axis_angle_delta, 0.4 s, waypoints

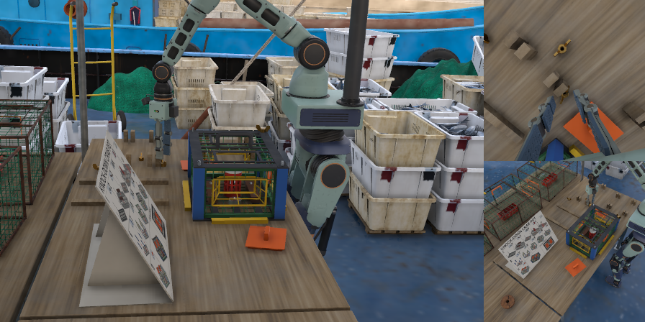R 520 -32 56, -1 0 -100, -46 -89 0, 42. Base. Camera 508 2008 681, -12 -94 -31, -99 11 4

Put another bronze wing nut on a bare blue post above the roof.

position: 0.0 0.0 -3.1; rotation: 0.18 -0.57 -0.80 0.6; gripper: 0.2
base: 0.0 0.0 0.0
